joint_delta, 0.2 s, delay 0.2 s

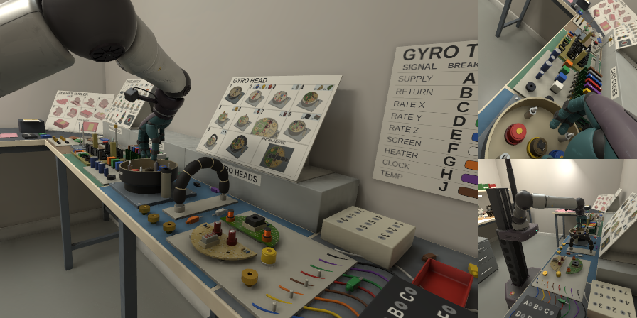R joints 42 64 79 87 -33 58 -58, 552 122 908, 0 -1 -100, 6 100 -1, 35, tips 15 22 124, 24 71 125, 6 72 125, -10 41 66, -21 39 59. Torso joints 603. Base. Camera 165 -587 1081, 72 66 -21, 68 -73 7

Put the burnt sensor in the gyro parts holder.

R496529469518484458492500t500499500i500499500m500499500r500500499l500500500 B500500500
